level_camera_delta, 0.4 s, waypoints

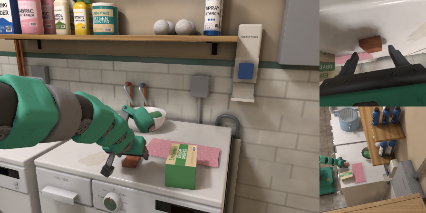R -80 346 668, 14 68 72, -98 1 19, 78. Camera 374, 0 27 96, 100 -2 0

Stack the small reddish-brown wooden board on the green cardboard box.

R500506501500501500492
